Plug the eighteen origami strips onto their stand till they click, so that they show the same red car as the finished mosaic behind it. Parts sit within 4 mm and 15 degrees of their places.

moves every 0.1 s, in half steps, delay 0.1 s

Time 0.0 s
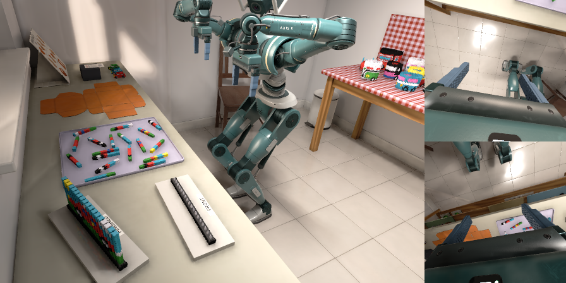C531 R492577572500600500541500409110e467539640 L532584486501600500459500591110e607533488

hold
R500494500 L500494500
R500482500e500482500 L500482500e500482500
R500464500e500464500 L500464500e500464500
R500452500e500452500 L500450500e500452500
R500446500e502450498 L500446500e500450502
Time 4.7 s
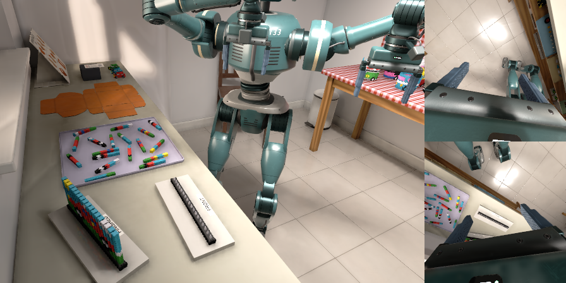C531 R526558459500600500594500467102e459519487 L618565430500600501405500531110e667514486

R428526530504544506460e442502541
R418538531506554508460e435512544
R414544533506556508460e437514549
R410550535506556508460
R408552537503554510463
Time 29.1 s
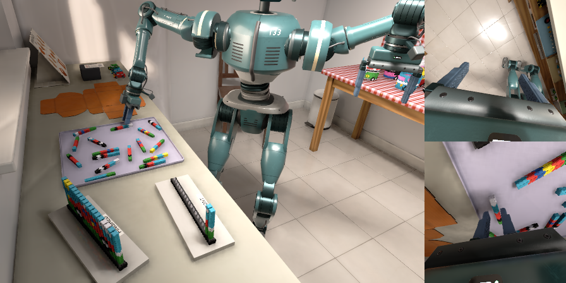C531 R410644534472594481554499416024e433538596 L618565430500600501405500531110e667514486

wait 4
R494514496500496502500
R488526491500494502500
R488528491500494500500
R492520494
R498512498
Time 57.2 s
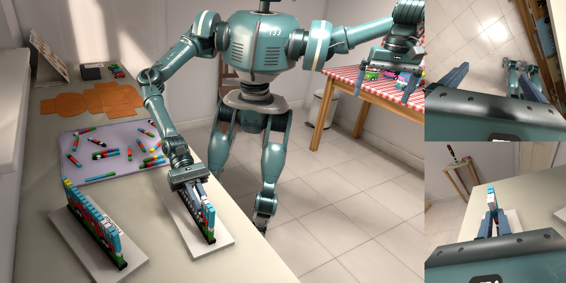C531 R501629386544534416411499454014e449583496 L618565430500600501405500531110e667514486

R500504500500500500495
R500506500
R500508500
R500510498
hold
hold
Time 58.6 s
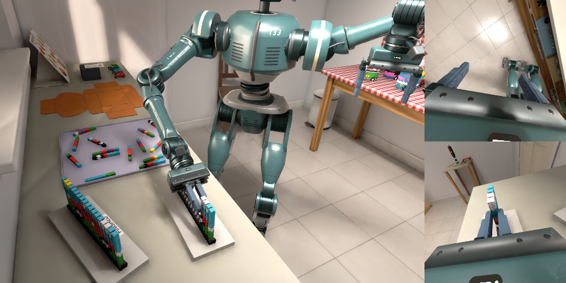C531 R501630386544532416411500454013e449582496 L618565430500600501405500531110e667514486

R500500500500500500511
hold
hold
hold
hold
R493496514502500500500
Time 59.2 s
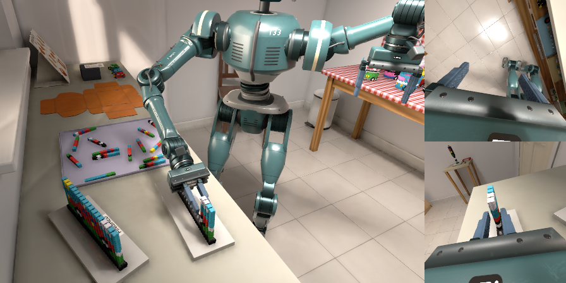C531 R501630386544532416411500454024e449583496 L618565430500600501405500531110e667514486

R482488535
R464482562504502494500
R447478583511504487500
R439480593521508477500
R439486593530512468500
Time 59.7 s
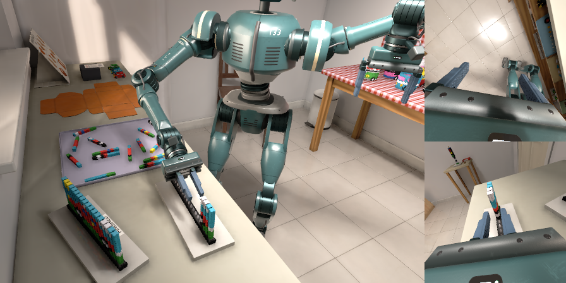C531 R492626400544535417411508456024e436586514 L618565430500600501405500531110e667514486

R441492589538516460500e436442567
R439494587540518458500
R435496587542520458500
R433498586542520458500
R429500584540522460500
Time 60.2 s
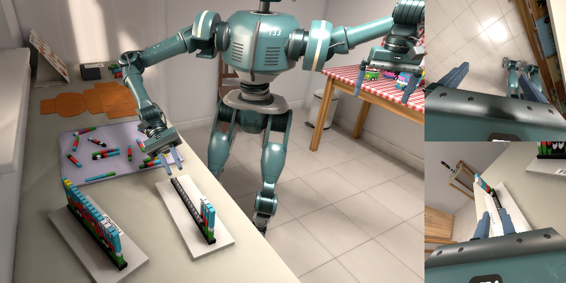C531 R477624421545546423414546477024e424575528 L618565430500600501405500531110e667514486

R427502584540522464500
R423504584540524466500
R421504584540524466500
R419506582540526468500
R417506582538526470500
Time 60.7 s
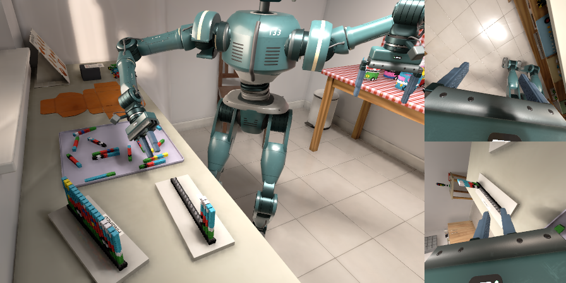C531 R457624443547557433433573516024e418566549 L618565430500600501405500531110e667514486

R417508580538528472500
R416510577538528472500
R414510575540530472500
R414512573540530474500
R414514573539532476500
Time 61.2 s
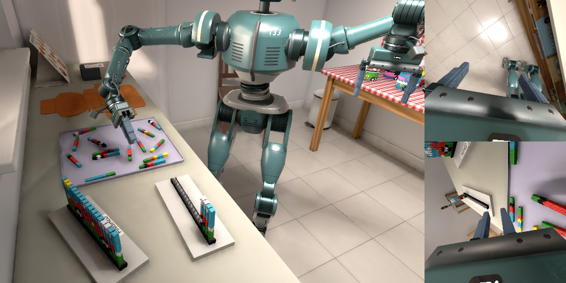C531 R433626465547568444466573560024e418556564 L618565430500600501405500531110e667514486

R414516573539534476500
R414516569539536478500
R414518567541538478500
R414518563543538478500
R419520558543540480500
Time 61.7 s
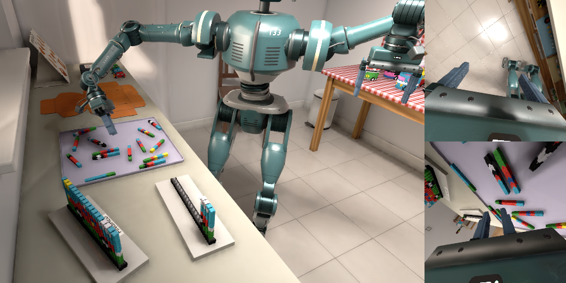C531 R410631484545577455504548587024e419554566 L618565430500600501405500531110e667514486

R421522554543542482500
R427524550543544482500
R429528546541544486500
R434532540539540488500e497524452
R450536529527528491500
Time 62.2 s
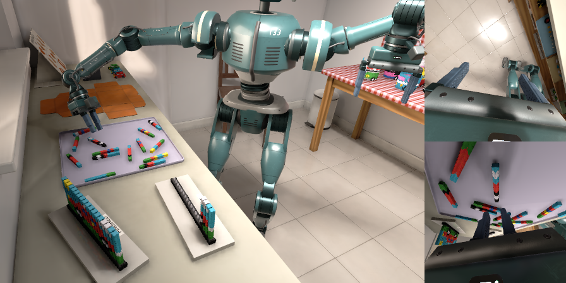C531 R391636497544584468541513590024e418559561 L618565430500600501405500531110e667514486

R467536516514514497500
R485530509506506500500
R494514502
hold
hold
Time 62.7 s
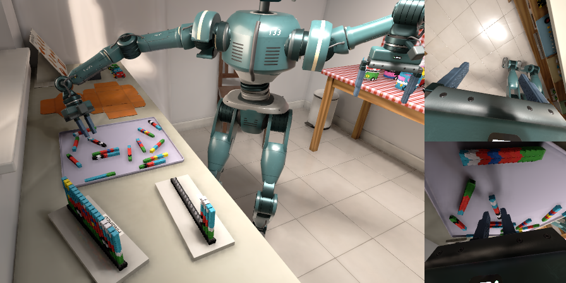C531 R384643501543586473554500584024e418564552 L618565430500600501405500531110e667514486

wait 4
R500498498
hold
hold
R502504498
R510518495500496500500
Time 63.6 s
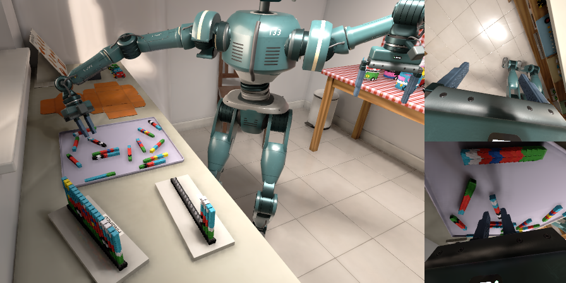C531 R384643501542587473554500584024e418564552 L618565430500600501405500531110e667514486

R521532489500494500500
R519532491
R510522495
R504512496
R504508498
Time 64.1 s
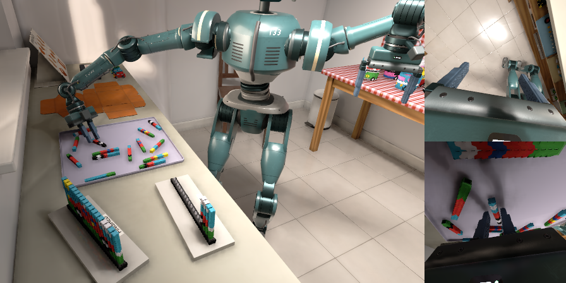C531 R387649499543587474551500586024e419567550 L618565430500600501405500531110e667514486

hold
hold
hold
R500500500500500500485
hold
hold
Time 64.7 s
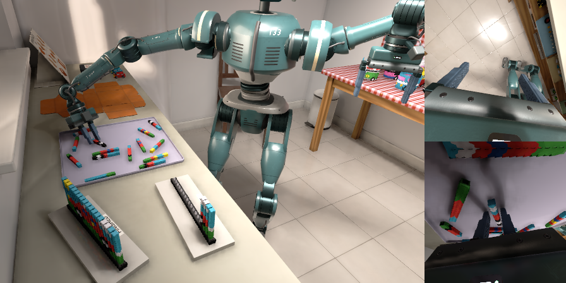C531 R388650499543587474551500586020e419567550 L618565430500600501405500531110e667514486

hold
hold
hold
R504488496500500500495
R513466491
R527448479494492502500
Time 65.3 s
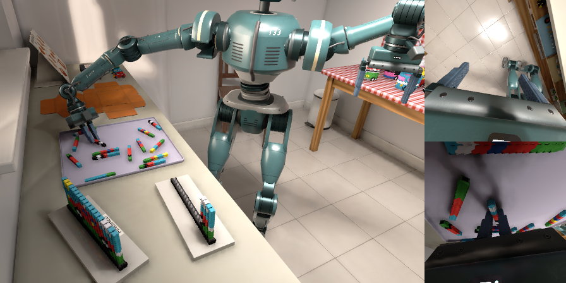C531 R389647498543587474551500586014e418565552 L618565430500600501405500531110e667514486

R548442465484482505500
R563446453475470511500
R565454448467460514500
R567464448461456516500
R569470446461456516500
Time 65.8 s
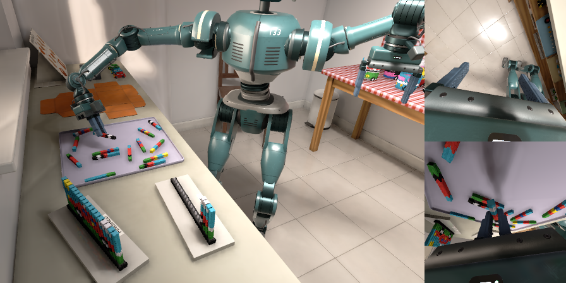C531 R404635486543584466524525594013e418557562 L618565430500600501405500531110e667514486

R573472444461456518500
R575474442463458520500
R577478440463460520500
R580480438465462520500
R580482438465464522500
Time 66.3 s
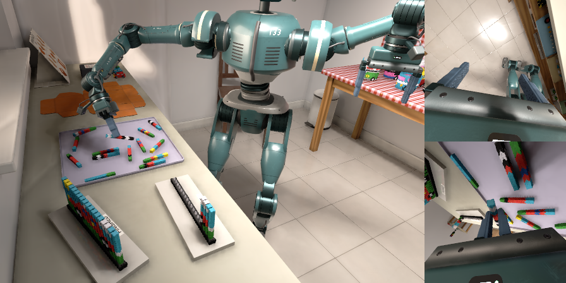C531 R424628471544578455483556581013e418556562 L618565430500600501405500531110e667514486

R582480434465464522500
R584482435465464524500
R584484435467464524500
R584486433466466526500
R582488432466468526500e501522454
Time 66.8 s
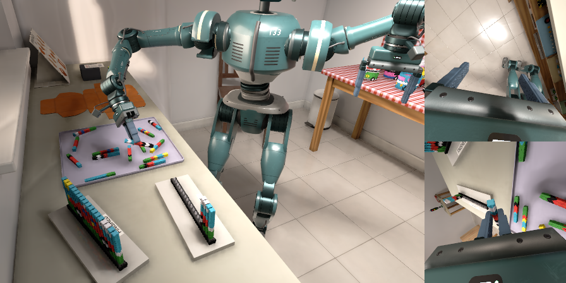C531 R445624454543572446447569549013e418561555 L618565430500600501405500531110e667514486

R584490433464468528500e501518448
R582490434464468528500e503520446
R582492434466470530500e507526440
R582494432466470532500
R578494432466470532500
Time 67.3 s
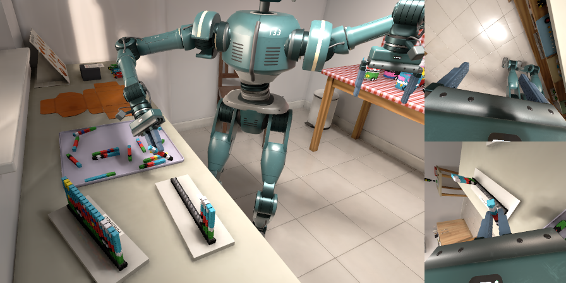C531 R467621436542565437421560509013e419567540 L618565430500600501405500531110e667514486

R578496434464470534500
R574498436464472536500
R572500436464472538500
R570502436464472538500
R570504436464472540500
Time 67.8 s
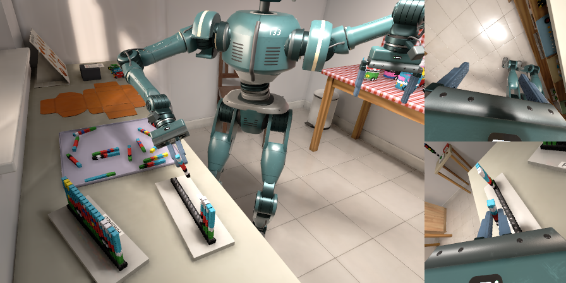C531 R487621419541556428409528470013e427576522 L618565430500600500405500531110e667514486

R566506436468478536500
R566508432472482530500e550530435
R555510439483488521500e547520441
R539510452491496510500e539512454
R522508469e526506471
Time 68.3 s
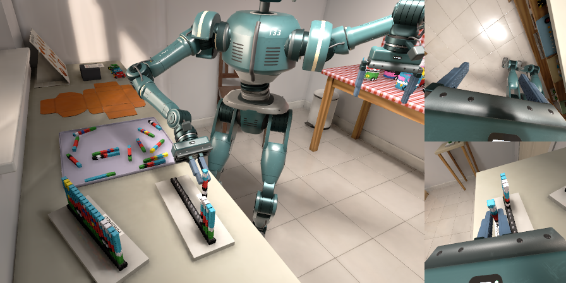C531 R503623403540550423411499454013e438582506 L618565430500600501405500531110e667514486

R507506486e513504489
Re502502498
hold
hold
hold
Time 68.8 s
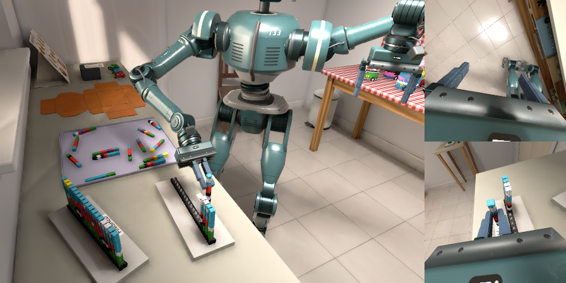C531 R504624401539550423411500454013e440583505 L618565430500600501405500531110e667514486

R500500500
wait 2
R489504481
R478506463500498500500
R476506457
R480506461498500500500
R488504467
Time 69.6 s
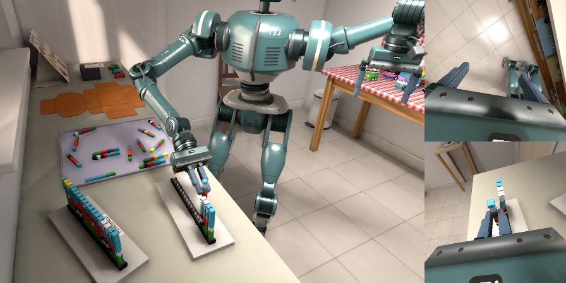C531 R500625396540550423411500454013e441579501 L618565430500600501405500531110e667514486

R493504474
R499502482
R501502490
R502504494
R502508498
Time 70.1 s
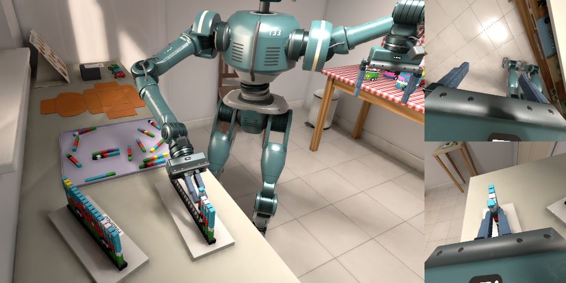C531 R499626389540549422411499454013e444576496 L618565430500600501405500531110e667514486

R500512500
R500516500
R500520500
R500518500
R500512500
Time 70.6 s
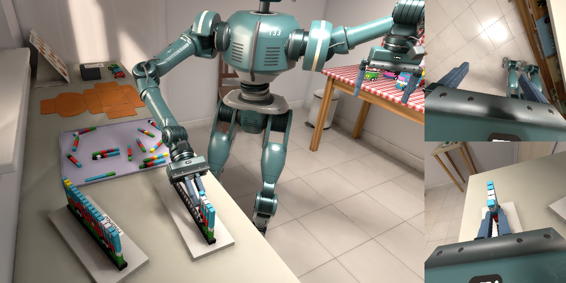C531 R499630389540549423411499454014e446577495 L618565430500600501405500531110e667514486

hold
hold
R500500500500500500500
hold
hold
hold
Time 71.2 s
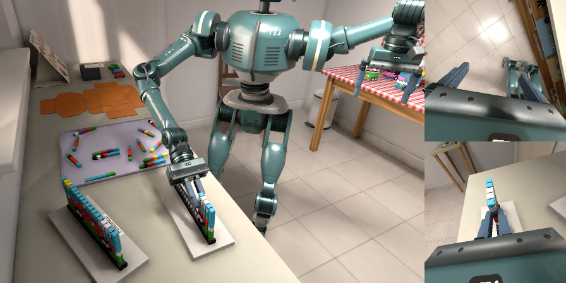C531 R499630389540549422411499454013e446578496 L618565430500600501405500531110e667514486

R500500500500500500511
hold
hold
hold
hold
R489490513
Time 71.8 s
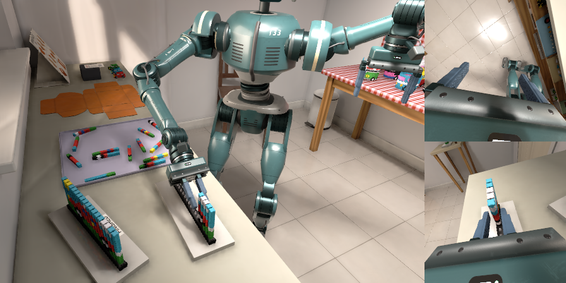C531 R499630389540549422411499454024e446578496 L618565430500600501405500531110e667514486

R476478533
R449472553506500506500
R428470566511498513500
R410472571519496519500e433418548
R404482573527496526500e446414543
